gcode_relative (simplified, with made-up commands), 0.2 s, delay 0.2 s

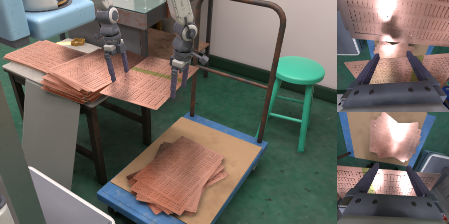R 719 -283 611, -1 9 -100, -99 -11 0, 80. L 689 -17 609, 2 -13 -99, 99 11 1, 80. Camera -216 -891 1284, 67 47 -57, 57 -82 0

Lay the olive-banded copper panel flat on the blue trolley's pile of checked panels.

T1 G91 G1 X1.3 Y-43.0 Z1.6 A0.1 B0.1 C2.2 S80.0
T2 G91 G1 X-7.0 Y-43.6 Z1.5 A-0.2 B-0.4 C2.1 S80.0
